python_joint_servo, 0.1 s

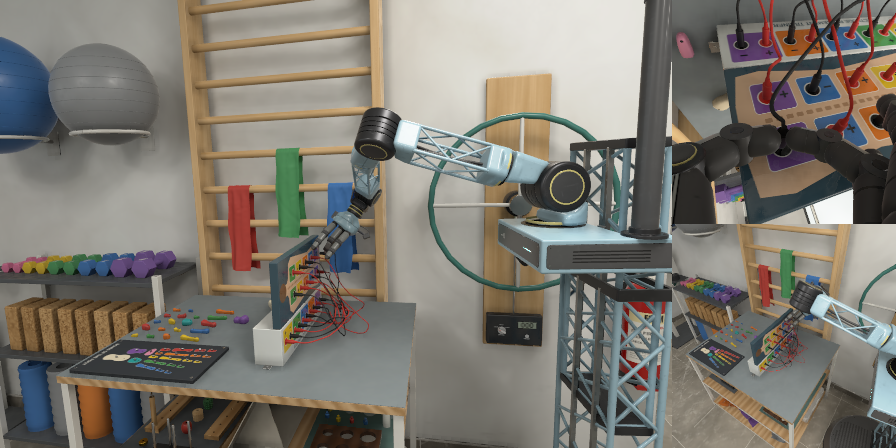R joints -6 70 -67 104 -70 -82 -2, 739 -340 1054, 58 24 -78, 4 95 32, 4, tips 0 -15 158, 30 94 177, 0 12 162, -30 94 176. Torso joints 665. Camera 542 1211 1394, 10 -98 -15, -99 -10 -4
arm.servo_j([-0.108, 1.216, -1.166, 1.815, -1.225, -1.440, -0.038])
arm.gripper.move(0.004)
arm.move_thumb(0.000, -0.015, 0.158)
arm.move_index(0.030, 0.094, 0.177)
arm.move_middle(0.000, 0.012, 0.162)
arm.move_ring(-0.030, 0.094, 0.176)
torso.move(0.665)

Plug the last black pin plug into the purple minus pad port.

arm.servo_j([-0.109, 1.218, -1.163, 1.809, -1.224, -1.438, -0.036])
arm.gripper.move(0.000)
arm.move_thumb(0.000, -0.005, 0.151)
arm.move_index(0.030, 0.093, 0.177)
arm.move_middle(0.000, -0.002, 0.154)
arm.move_ring(-0.030, 0.094, 0.177)
